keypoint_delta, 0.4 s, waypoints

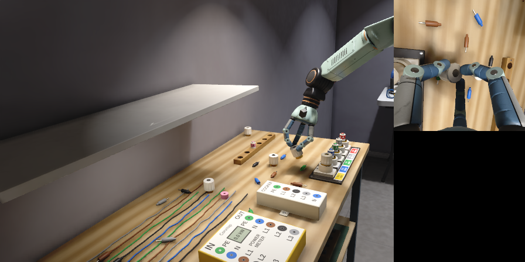R 316 410 1026, -43 88 -19, -52 -7 85, 26, tips 0 -27 147, 9 5 141, -21 15 147. Base. Camera 514, -3 30 95, 100 9 0

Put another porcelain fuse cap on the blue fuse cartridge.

R611479503455474497462467477t500505499i506504503m503492498 B500500500
